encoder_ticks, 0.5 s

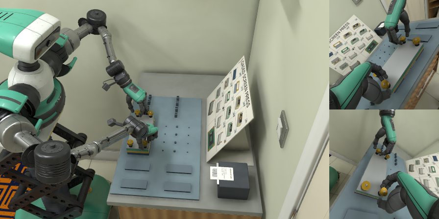R joints 112 43 -115 107 109 -38 -25, 480 -38 75, -1 -2 -100, 22 97 -2, 30, tips 15 25 124, 24 69 126, 7 70 126, -10 40 66, -22 39 59. L joints 109 72 -113 140 50 -56 59, 418 151 79, -2 0 -100, -93 37 1, 30, tips 15 -24 124, 24 -69 126, 6 -69 125, -10 -41 64, -21 -38 58. Torso joints 220. Base. Camera 680 -966 1080, -9 75 -66, 99 10 -2
3318,2535,742,3264,3294,1616,1764,30,15,25,124,24,69,126,7,70,126,-10,40,66,-22,39,59,3288,2873,760,3642,2619,1414,2716,30,15,-24,124,24,-69,126,6,-69,125,-10,-41,64,-21,-38,58,220,0,0,2048

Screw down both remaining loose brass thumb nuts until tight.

3172,2369,911,2954,3513,1159,1018,30,15,24,124,24,68,126,7,69,126,-10,41,66,-22,39,59,3217,2608,843,3593,2629,918,3440,30,15,-24,124,24,-69,126,6,-69,125,-10,-40,66,-21,-39,59,220,0,0,2048
